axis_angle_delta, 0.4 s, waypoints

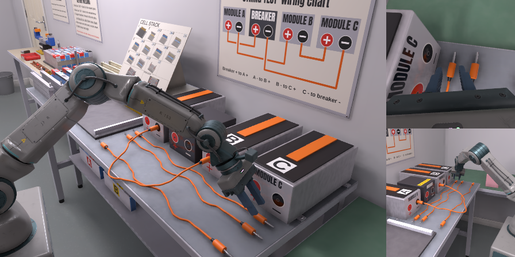R 677 -332 900, 36 -47 -81, -88 -46 -13, 34. Camera 210 -850 1451, 42 80 -43, 88 -47 0

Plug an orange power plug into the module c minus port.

position: 0.4 -0.2 -3.1; rotation: -0.16 0.58 -0.80 2.3; gripper: 2.3
